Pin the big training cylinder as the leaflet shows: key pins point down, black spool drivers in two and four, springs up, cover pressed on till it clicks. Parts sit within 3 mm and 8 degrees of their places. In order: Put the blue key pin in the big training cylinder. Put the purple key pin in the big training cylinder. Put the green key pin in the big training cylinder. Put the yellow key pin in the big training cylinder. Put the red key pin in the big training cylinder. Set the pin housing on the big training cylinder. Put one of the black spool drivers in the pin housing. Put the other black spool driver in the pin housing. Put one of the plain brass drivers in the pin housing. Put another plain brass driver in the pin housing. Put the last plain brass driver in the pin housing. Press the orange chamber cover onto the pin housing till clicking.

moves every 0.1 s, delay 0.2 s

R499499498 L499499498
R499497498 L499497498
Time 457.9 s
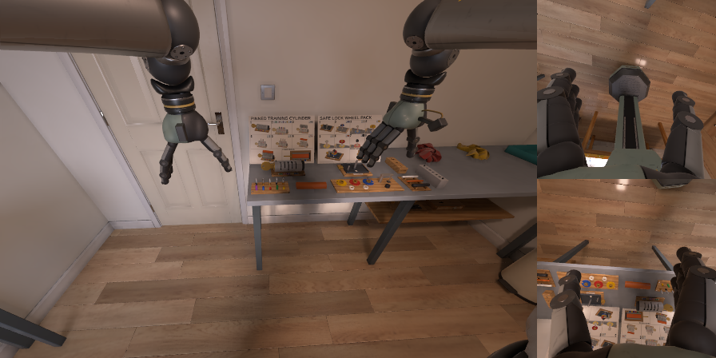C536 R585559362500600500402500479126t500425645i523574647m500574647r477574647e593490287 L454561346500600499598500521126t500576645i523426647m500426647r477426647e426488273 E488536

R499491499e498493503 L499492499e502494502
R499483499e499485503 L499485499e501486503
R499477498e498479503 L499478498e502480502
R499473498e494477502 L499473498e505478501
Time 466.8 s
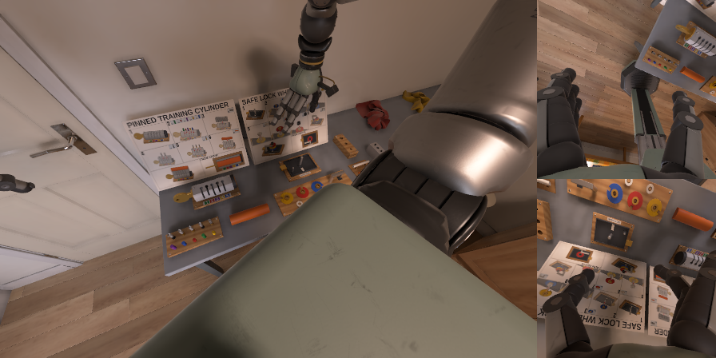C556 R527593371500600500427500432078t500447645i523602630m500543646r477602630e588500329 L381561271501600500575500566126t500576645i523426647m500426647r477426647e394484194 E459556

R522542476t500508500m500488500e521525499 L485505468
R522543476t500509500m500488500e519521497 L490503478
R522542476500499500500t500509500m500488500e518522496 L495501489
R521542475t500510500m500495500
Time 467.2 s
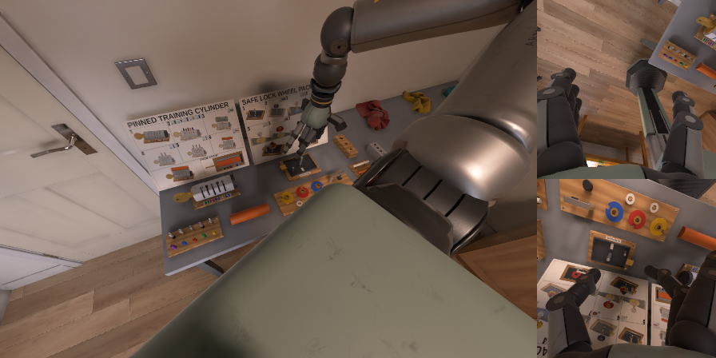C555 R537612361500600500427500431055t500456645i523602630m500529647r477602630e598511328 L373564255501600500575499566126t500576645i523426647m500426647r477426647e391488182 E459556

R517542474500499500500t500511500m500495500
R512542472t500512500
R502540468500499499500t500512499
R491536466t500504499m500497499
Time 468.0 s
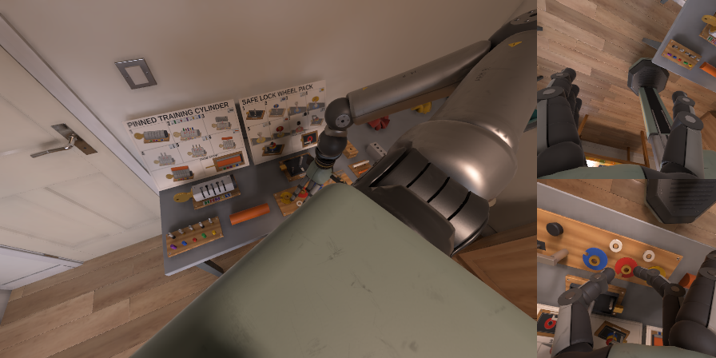C555 R539646336500600500429500429013t500478644i523600632m500509643r477600632e601540336 L372564254501600499575500566126t500576645i523426647m500426647r477426647e391488182 E459556

R490499494i500504497r500504497
R491500494t500501500
R490500494i500502498r500502498e494525504
R489500494e490519507
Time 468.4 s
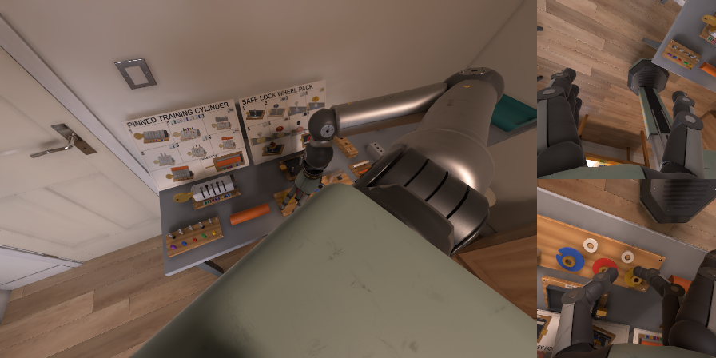C555 R532647332500600500430500429021t500479645i523602630m500518646r477602630e600555338 L373564254501600499575500566126t500576645i523426647m500426647r477426647e391488181 E459556

R489500494e487510510
R489500494500499500500e486505511
R489499495e486502511
R488499494e483502512
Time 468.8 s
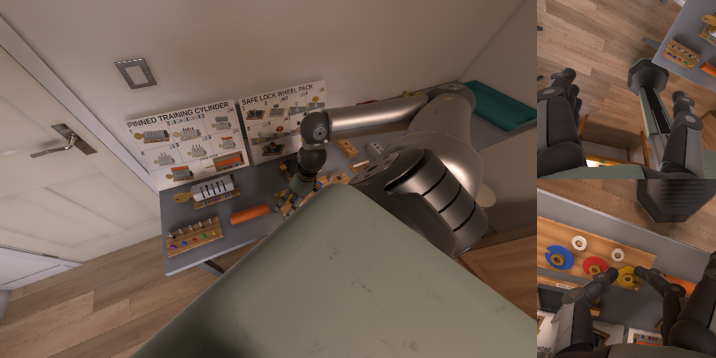C555 R527648330500600500430500429021t500479645i523603629m500518646r477603629e595560341 L373564254501600499575500566126t500576645i523426647m500426647r477426647e391488181 E459556

R486498494e480500514
R486498494e478499514
R485498494e478499514
R486498494e477499513
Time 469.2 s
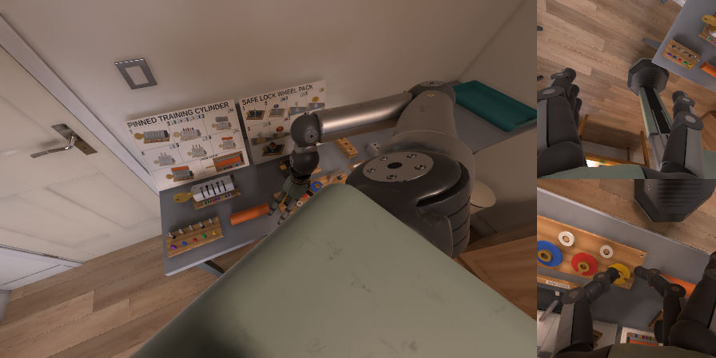C555 R521648328500600500430500429021t500479645i523603629m500518646r477603629e587560347 L373565254501600499575500566126t500576645i523426647m500426647r477426647e391488181 E459556

R486498494500499500500e477499512
R477497491e466498517
R463496486e443496523
R453495483e428492524
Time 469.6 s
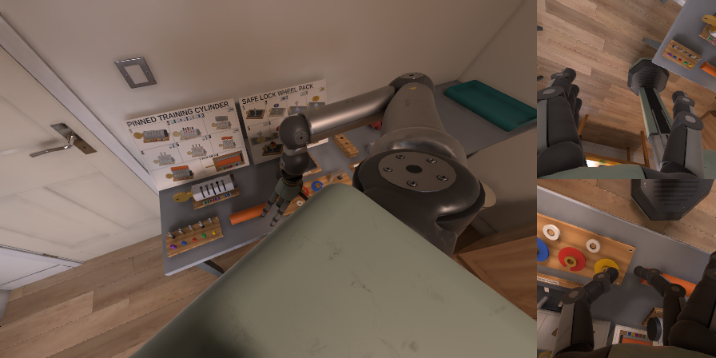C556 R514647325500600500430500428021t500479645i523603629m500518646r477603629e576559353 L373564254501600499575500566126t500576645i523426647m500426647r477426647e391487181 E459556

R449494482501499500500e422485519
R449494482e422477511
R450494481500499500500e425470503 Le499500501
R451494481e429467495
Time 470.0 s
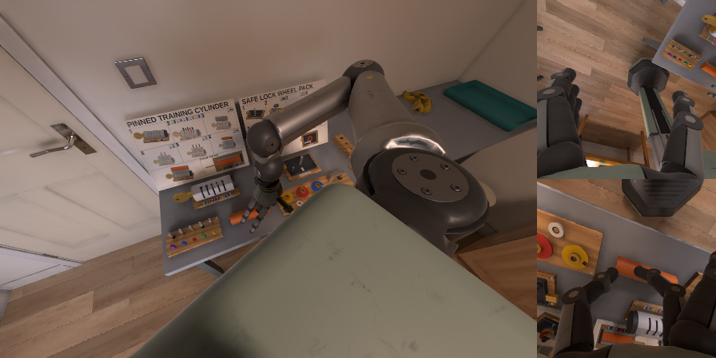C556 R494645318500600500431500428021t500479645i523603629m500518646r477603629e543553361 L373564254501600499575500566126t500576645i523426647m500426647r477426647e392487181 E459556

R452494482e437473489
R451495482e442478484
R451495482500499500500e446482481
R451495483e451489479
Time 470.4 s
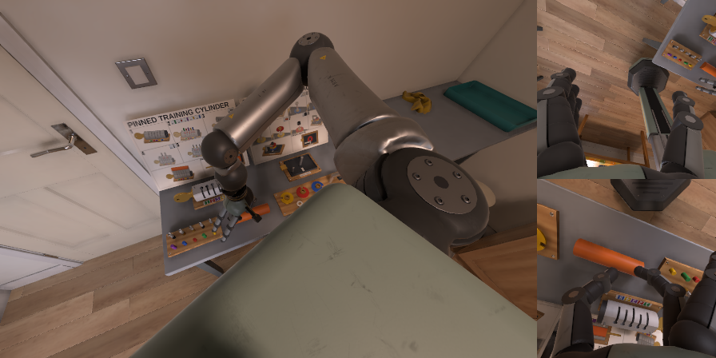C555 R472643310501600500432501427021t500479645i523603629m500518646r477603629e514540357 L373564253501600499575500566126t500576645i523426647m500426647r477426647e392488181 E459556

R451495482500499501500
R451495482
R452495482500499501500
R451495482
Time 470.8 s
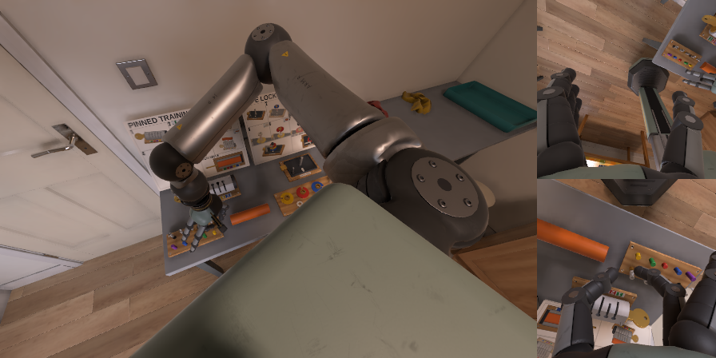C555 R450641302501600500433501426021t500479645i523603629m500518646r477603629e494538347 L373565253501600499575500566126t500576645i523426647m500426647r477426647e392488181 E459556

R450495482e464498469
R454502484500499501500
R459514485
R471523489
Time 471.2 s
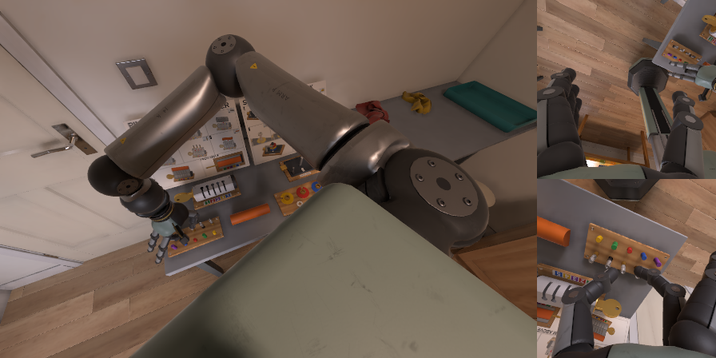C555 R428639295501600501433501426021t500479645i523603629m500518646r477603629e478538334 L373565253501600499575500566126t500576645i523426647m500426647r477426647e392488181 E459556

R486526495
R498519500
R502508501
hold
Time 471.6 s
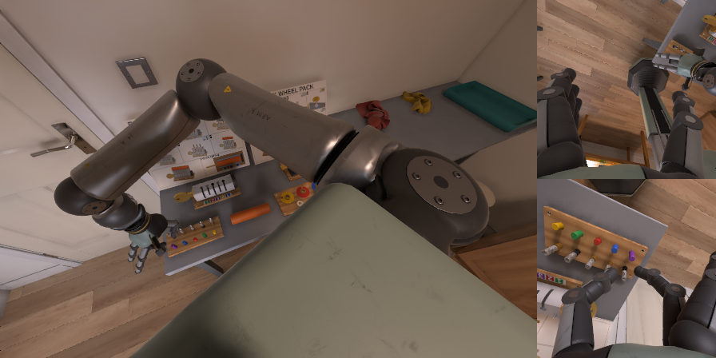C555 R417649291501600500434501425021t500479645i523603629m500518646r477603629e472545327 L373564254501600499575500566126t500576645i523426647m500426647r477426647e393488182 E459556

R502499499
hold
hold
hold
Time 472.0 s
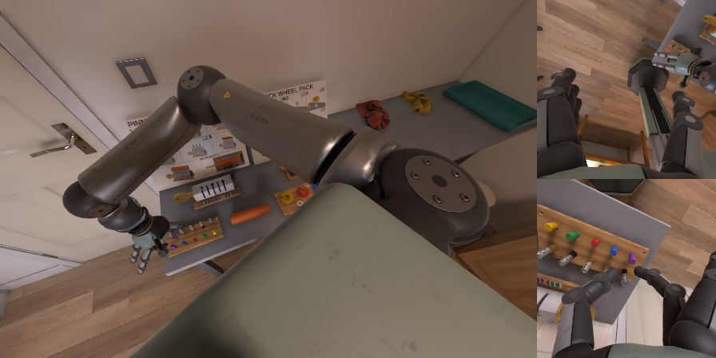C555 R417650291500600500434500425021t500479645i523603629m500518646r477603629e472545327 L373564253501600499575500566126t500576645i523426647m500426647r477426647e392488181 E459556

R503499500 L503498500
hold
L503498500
hold
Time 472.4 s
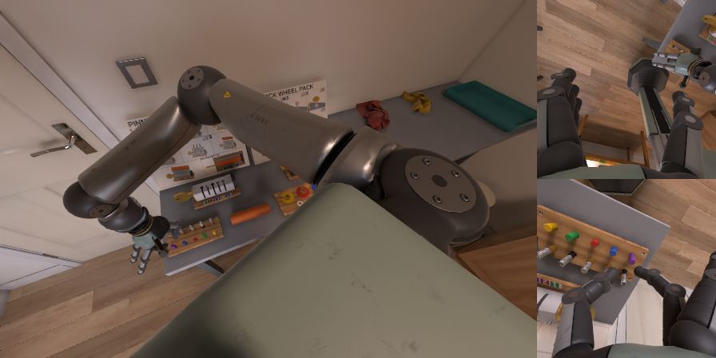C555 R417650291500600500434500425021t500479645i523603629m500518646r477603629e472545327 L373564253501600499575500566126t500576645i523426647m500426647r477426647e392487181 E459556

hold
R499507499
R496514498499499500500
R496517497
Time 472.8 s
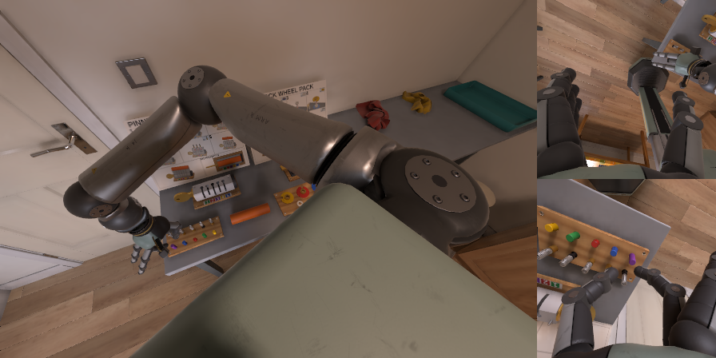C555 R417651291500600500434500425021t500479645i523603629m500518646r477603629e471546327 L373564254501600499575500566126t500576645i523426647m500426647r477426647e392487181 E459556

R497516497499499501500
R499514498
R500510500t500501500m500499500
R501505500t500504500m500495500
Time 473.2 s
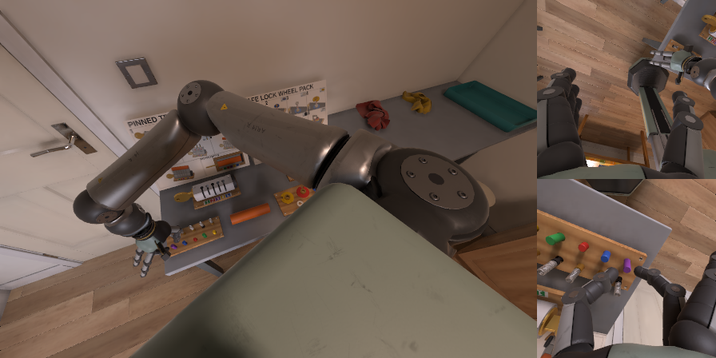C555 R415659290500600499435499424021t500479645i523603629m500518646r477603629e470551325 L373564254501600499575500566126t500576645i523426647m500426647r477426647e393487181 E459556

R502502500
Rt500504500m500495500
Rt500504500m500495500
Rt500504500m500496500
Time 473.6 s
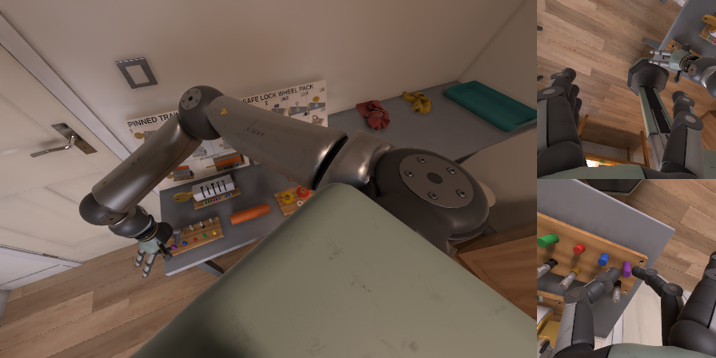C555 R415660290500600499435499424013t500483645i523603629m500514647r477603629e470553325 L373564254501600499575500566126t500576645i523426647m500426647r477426647e392487181 E459556

Rt500504500
Rt500502499i500499501m500494498r500499501
R501498500t500506497i500495505m500488494r500495505
R501491500t500509496i500494505m500483492r500494505
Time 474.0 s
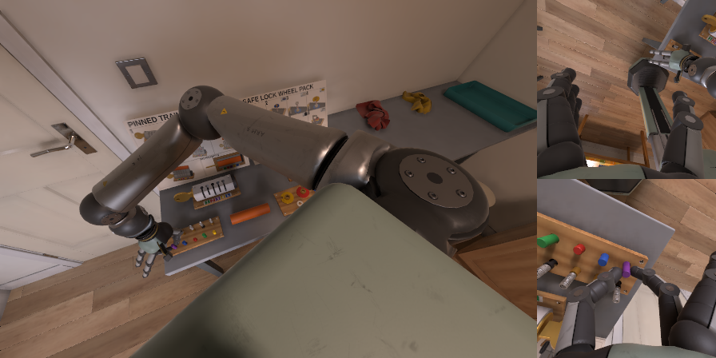C555 R415660290500600499435499424009t500485645i523603629m500512647r477603629e470553325 L373564254501600499575500566126t500576645i523426647m500426647r477426647e392487181 E459556

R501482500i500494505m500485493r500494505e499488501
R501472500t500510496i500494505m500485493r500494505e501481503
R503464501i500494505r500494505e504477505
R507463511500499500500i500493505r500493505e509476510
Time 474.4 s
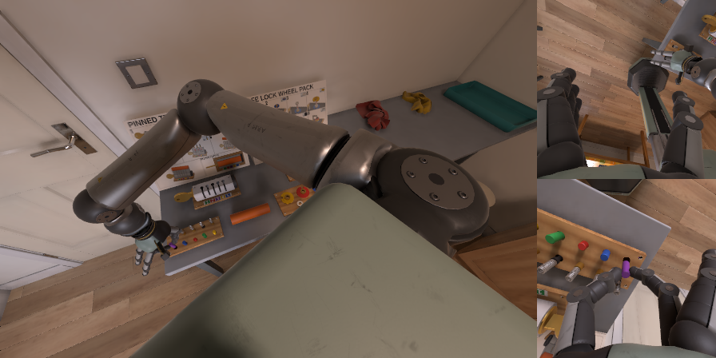C555 R415653290499600499435499424007t500486644i523596635m500510646r477596635e471548326 L373564254501600499575500566126t500576645i523426647m500426647r477426647e392487181 E459556

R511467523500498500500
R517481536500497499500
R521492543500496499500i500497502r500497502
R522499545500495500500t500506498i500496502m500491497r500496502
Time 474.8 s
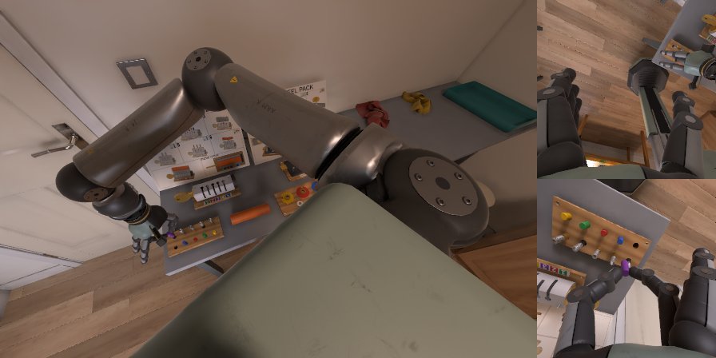C555 R419641299500600499437499422000t500490643i523589640m500503643r477589640e478539334 L373565254501600499575500566126t500576645i523426647m500426647r477426647e392488182 E459556

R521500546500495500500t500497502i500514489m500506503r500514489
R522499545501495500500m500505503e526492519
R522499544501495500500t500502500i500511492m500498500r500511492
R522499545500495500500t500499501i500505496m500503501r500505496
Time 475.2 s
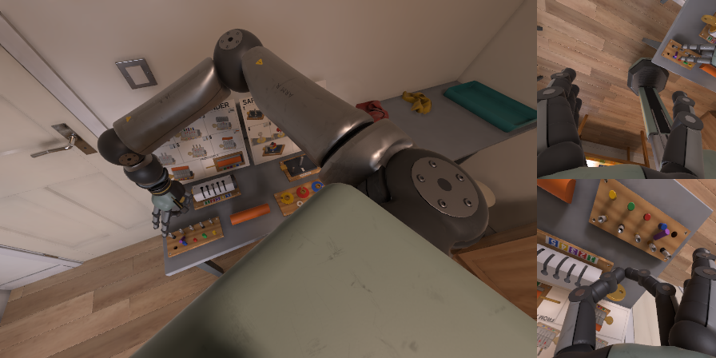C556 R428640319500600500443500418001t500488644i523598633m500507645r477598633e490536344 L373564253501600499575500566126t500576645i523426647m500426647r477426647e392488181 E459556

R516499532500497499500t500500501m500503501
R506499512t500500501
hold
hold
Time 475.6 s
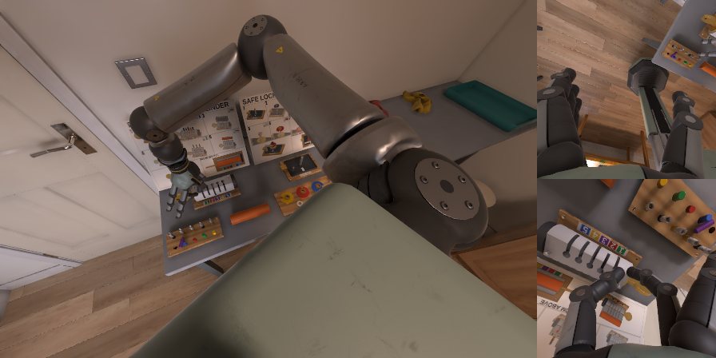C556 R434640332500600499447500415003t500488645i523602630m500509646r477602630e497534348 L373564253501600499575500566126t500576645i523426647m500426647r477426647e392487181 E459556

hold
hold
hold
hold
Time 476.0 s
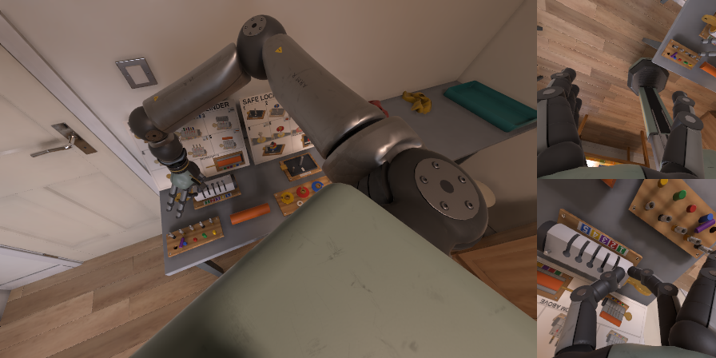C555 R434640332501600500447500415003t500489645i523602630m500509646r477602630e497534348 L373564253501600499575500566126t500576645i523426647m500426647r477426647e392487181 E459556

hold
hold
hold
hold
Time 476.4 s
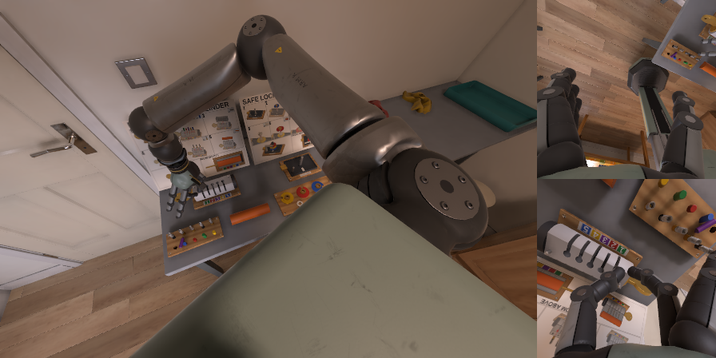C556 R434640332501600500447500415002t500489645i523602630m500509646r477602630e497534348 L373564253501600499575500566126t500576645i523426647m500426647r477426647e392487181 E459556

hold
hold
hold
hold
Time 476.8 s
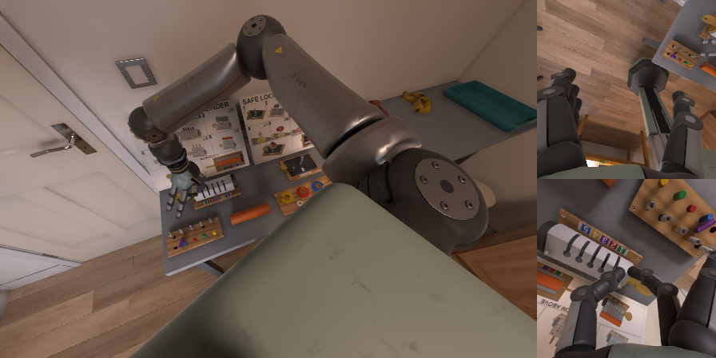C556 R434640332501600500447500415002t500489645i523602630m500509646r477602630e497534348 L373564253501600499575500566126t500576645i523426647m500426647r477426647e392487181 E459556

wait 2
R499503489500496500500t500497500m500503500
R496506476501492500500t500494500m500507500
R493510463502488500500t500491500m500509500
R492512454502485500500t500493500
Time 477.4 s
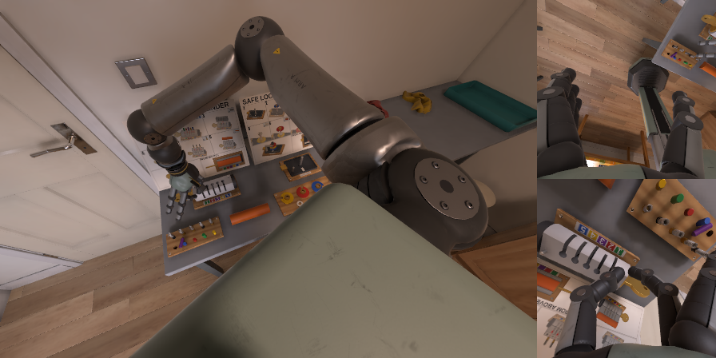C556 R432641327501600500452501412007t500487645i523602630m500512646r477602630e494535347 L373564253501600499575500566126t500576645i523426647m500426647r477426647e392487181 E459556

R491513451502484500500
R490513451502484500500e469507475
R490516452502484500500e467508470
R491518456502485500500
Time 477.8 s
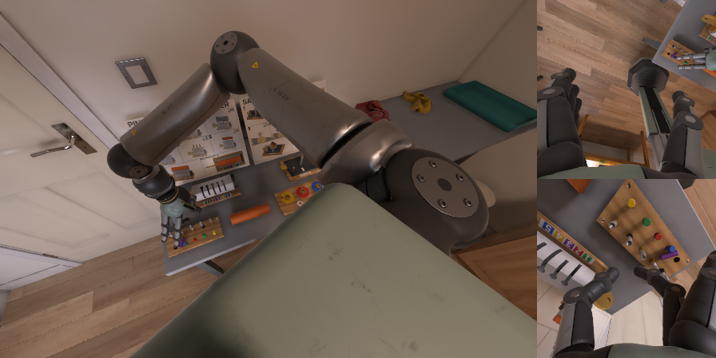C555 R428647307501600504474504404020t500480645i523602630m500518646r477602630e482538338 L373564253501600499575500566126t500576645i523426647m500426647r477426647e392487181 E459556

R493518469501491500500
R495516481
R498509493
R500503498
